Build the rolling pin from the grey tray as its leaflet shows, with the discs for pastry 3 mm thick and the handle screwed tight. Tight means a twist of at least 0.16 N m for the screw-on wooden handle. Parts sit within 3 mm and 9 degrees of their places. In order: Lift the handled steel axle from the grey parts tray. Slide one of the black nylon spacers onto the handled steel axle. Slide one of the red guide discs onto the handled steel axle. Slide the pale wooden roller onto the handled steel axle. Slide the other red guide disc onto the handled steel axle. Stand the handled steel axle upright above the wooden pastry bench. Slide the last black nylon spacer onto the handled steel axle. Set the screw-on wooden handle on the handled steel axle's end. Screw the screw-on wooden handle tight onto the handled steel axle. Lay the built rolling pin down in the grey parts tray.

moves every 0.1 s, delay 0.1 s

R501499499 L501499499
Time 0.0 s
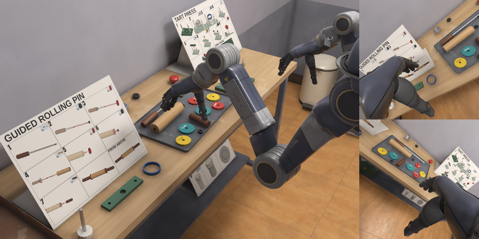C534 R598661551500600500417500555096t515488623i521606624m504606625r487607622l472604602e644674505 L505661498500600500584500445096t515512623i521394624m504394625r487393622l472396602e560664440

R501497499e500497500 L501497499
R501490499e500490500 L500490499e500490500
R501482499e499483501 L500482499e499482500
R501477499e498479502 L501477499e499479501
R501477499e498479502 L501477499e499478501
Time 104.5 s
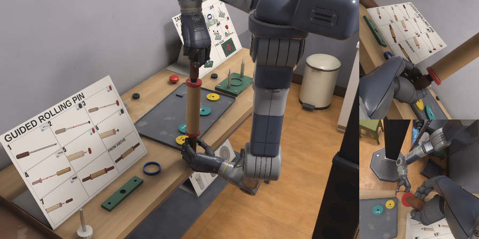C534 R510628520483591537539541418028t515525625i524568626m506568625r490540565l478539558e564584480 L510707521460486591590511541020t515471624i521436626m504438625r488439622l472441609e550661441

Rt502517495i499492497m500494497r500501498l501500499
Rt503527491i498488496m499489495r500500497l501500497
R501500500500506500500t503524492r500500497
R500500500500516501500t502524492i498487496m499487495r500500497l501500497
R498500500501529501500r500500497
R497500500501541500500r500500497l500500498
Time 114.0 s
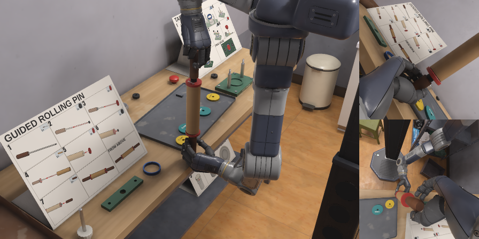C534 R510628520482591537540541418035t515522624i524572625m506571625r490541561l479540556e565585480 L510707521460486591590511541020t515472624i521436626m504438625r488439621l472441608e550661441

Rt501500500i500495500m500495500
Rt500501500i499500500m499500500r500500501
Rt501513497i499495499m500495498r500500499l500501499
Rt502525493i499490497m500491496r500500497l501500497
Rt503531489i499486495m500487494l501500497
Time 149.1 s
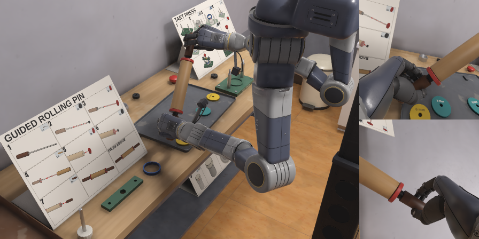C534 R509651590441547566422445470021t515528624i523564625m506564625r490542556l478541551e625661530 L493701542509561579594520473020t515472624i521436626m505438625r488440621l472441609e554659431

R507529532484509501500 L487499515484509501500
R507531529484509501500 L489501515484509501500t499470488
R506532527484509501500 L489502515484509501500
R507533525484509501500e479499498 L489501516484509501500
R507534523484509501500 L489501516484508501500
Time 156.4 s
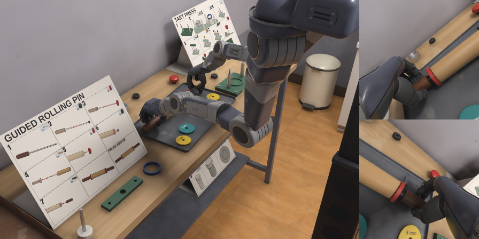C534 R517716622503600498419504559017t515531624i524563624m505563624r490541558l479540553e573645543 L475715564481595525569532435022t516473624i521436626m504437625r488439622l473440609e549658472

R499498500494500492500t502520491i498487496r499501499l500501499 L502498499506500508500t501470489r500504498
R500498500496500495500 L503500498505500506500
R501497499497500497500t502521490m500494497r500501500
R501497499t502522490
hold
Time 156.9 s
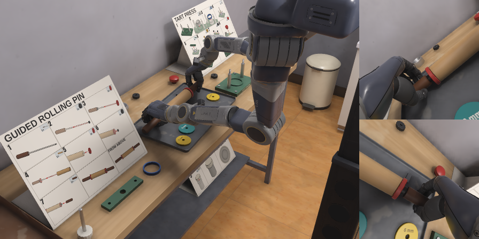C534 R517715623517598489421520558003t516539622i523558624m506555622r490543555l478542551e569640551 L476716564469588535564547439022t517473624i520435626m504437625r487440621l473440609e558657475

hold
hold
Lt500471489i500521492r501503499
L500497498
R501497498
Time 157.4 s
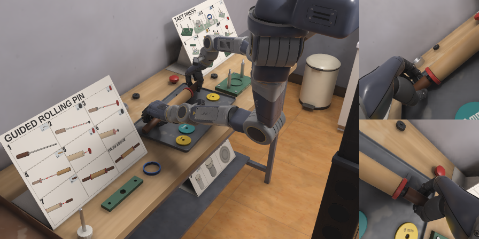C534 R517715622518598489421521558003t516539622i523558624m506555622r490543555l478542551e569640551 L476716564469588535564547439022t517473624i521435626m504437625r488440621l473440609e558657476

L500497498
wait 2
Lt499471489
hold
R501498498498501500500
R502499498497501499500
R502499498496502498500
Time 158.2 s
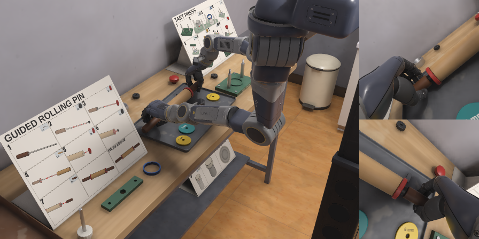C534 R517715622518598489421521558003t516539622i523558624m506555622r490543555l478542551e569640550 L475715564469588535564547439022t516473624i521435626m504437625r488440621l473440609e557657475

R503500497495502497500
R504500496495502496500
R504500496494503496500
R503500496493503496500 Lt498471490
R503500497493502495500
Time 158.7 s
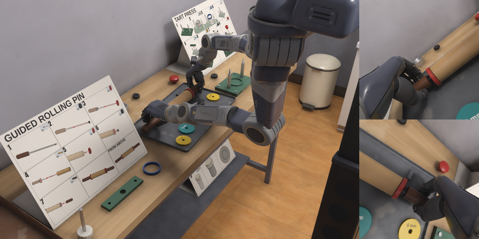C534 R519716621524595481425530559002t516539622i523557624m506555622r490543554l478542551e568638554 L475715564469588534564546439022t516473624i522435626m504437625r488439621l473440609e557658475

R503499497494502495500
R503498498495502496500t501522490i499490496m499494497
R501498498495501497500 L501499498
R501498499496501498500
hold
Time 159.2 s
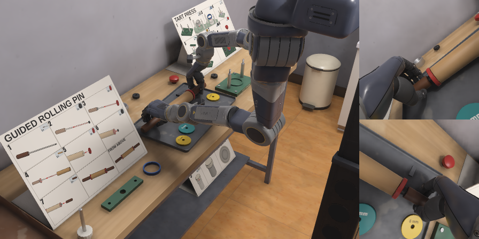C534 R520717620532591473429542557002t516539622i523557624m505555622r490543554l478542551e567633561 L476715564469588535564547439021t514472624i522435626m504437625r488439622l473440609e557658475

hold
hold
Lt501472490i498522491r500505498
hold
R502497498
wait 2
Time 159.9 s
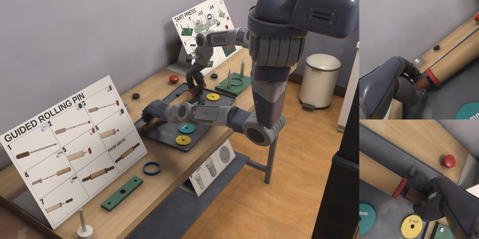C534 R520717620532591473430542557002t516539622i523557624m505555622r490543554l478542551e567633562 L476715564469588535564547439021t514472624i520436626m504437625r487439622l473440609e557658475

Rt501521490m500493496
hold
R500497499501500504500t500511496i499495498m500497498r500500501
R500497498506500509500t500501500i500499500m500501500r500500501
R501497498509500513500t500499500i500501500m500502500r500500501e502518466
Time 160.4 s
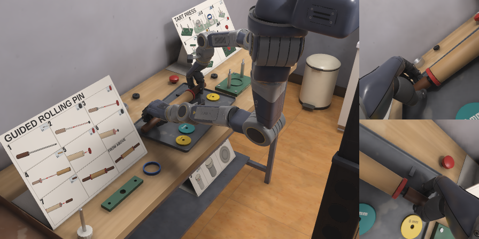C534 R520717620529593476428538558003t516538623i523558624m505555622r490543554l478542551e567634560 L476715564469588535564547439021t514472624i520436626m504437625r487439621l473440609e557658474

R502498498510499514500t500498500i500502500m500503500r500500499
R501498499511499514500t500497500i500503500m500503500r500500499
R501498501511499514500t500491500i500509500m500509501r500499502l500499501
R501497501511499514500t500483501i501516501m500517502r500498506l500499503
R501496499511500514500t500487501i500513501m501518502r500498505l500499503
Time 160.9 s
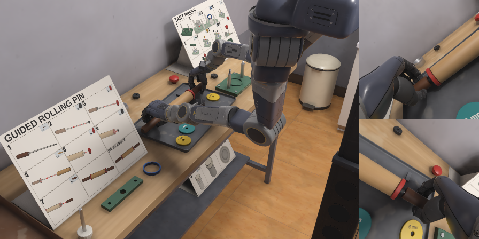C534 R519716621504600496421505561020t515530623i524566624m505564623r490542556l478541552e572645543 L476715564468588535564547439021t514473624i520437625m504438625r487440621l473440609e558658475

R501496498512499514500i500505501r500499507l501499505
R502498497512499514500m501501501l500500503
R502499497511499513500r500500504l500500503
R502500498508499511500
R502500498505500507500r500500502l501499503
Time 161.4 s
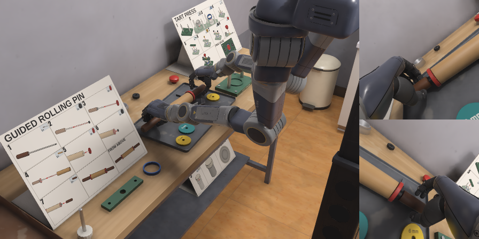C534 R519714621478596517423473557040t515520624i524574625m506575625r490541564l478540557e586654534 L476714564468588535563547439021t514473624i520437625m504438625r487440621l473440609e558657475

Rm500499500l501499502
hold
hold
hold
Lt502471489m501507497r500503499
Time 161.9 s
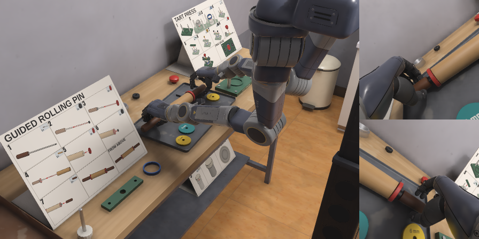C534 R519715621474595520424468557039t515520624i524574625m506574625r490541566l479539559e590656533 L476714564468588535564547439021t514473624i520437625m504438625r487440621l473440609e558657475

R500500499
R499501500
hold
hold
hold
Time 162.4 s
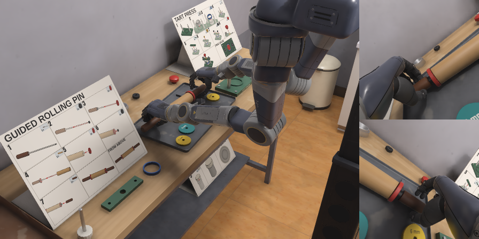C534 R519715621475595519424468557039t515520624i524574625m506574625r490541566l479539559e589656533 L476715564468588535564547439021t514473624i520437625m504437625r487439621l473440609e558657475

R504489496t500497500i500503500m500503500e500500494 L498500499499500499500t502477493i500517494m500506498
R507477494e504502488 L498500499498500497500t501491498i500507498m500502499r500501500
R512467491e511504486 L498499498497499495500t500501500i500499500m500499500r500499500l500499500
R518461488e518506485 L500500498496499494500t500501500i500498500m500498500r500498500l500498500e482503491
R522457485e524507487 L501501499496500495500t500502500i500497500m500497500r500497500l500496500
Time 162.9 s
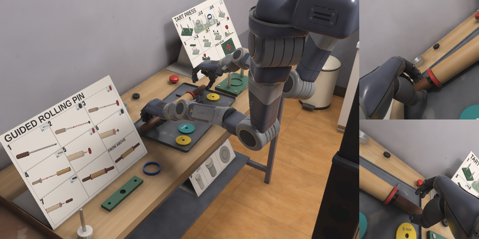C534 R522704619474595520424468557045t515517624i524577625m506577625r490541566l479539559e592657529 L475714564472591531566541438025t514475624i520436625m504436625r487438621l473440609e553659471

R525456484e529507491 L501499499497501496500t500503500i500496500m500496500r500496500l500495500
R526457485e531506496 L503488497t500510500i500489500m500488500r500490500l499485500
R525460486e529505500 L506477494500500499500t501509500i500488500m500488500r501489500l499485500
R520469488e522503502 L513468490t501506500i501492500r500489500l500488500
R513479491e514502502 L518460488r500493500l501494500
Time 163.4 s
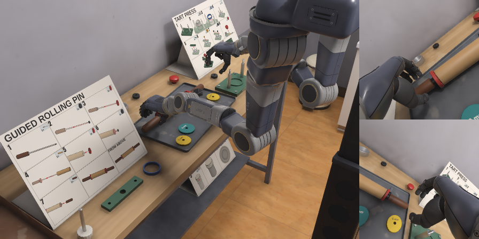C534 R535681611474595520424467557045t515517624i524577625m506577625r490541566l479539559e609661525 L477708562478593528568536436046t515484624i520423626m504423625r487427621l472423609e549660467

R507489495e505501501 L522457486
Re499500499 L525456486l500499500
L526457486
L524460487
L519468490
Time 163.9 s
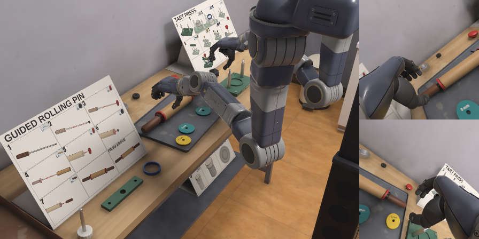C534 R538678610474595519424468557045t515517624i524577625m506577625r490541566l479539559e613661526 L490685555478593528568536436049t515485624i521422626m504422625r487422621l473419609e553662454

L513478493
L507489496
hold
hold
hold
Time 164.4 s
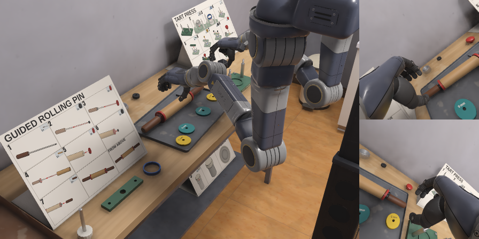C534 R538678610474595519424468557045t515517624i524577625m506577625r490541566l479539559e613661526 L495677552478593528568536436049t515485624i521422626m504422625r487422621l473419609e553662451

hold
hold
L501500500
hold
hold
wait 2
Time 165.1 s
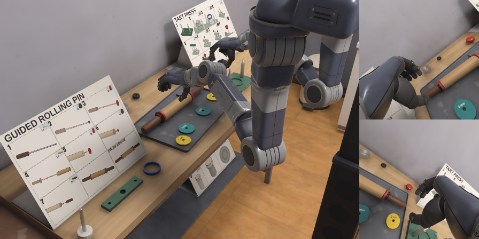C534 R538678610474595519424468557045t515517624i524577625m506577625r490541566l479539559e613661526 L495678552478593528568536436049t515485624i521422626m504422625r487422621l473419609e553662451

hold
hold
hold
hold
hold
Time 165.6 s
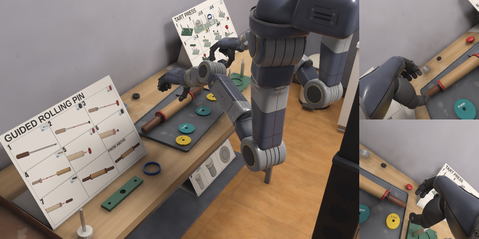C534 R538678610474595519424468557045t515517624i524577625m506577625r490541566l479539559e613661526 L495678552478593528568536436049t515485624i521422626m504422625r487422621l473419609e553662451

done
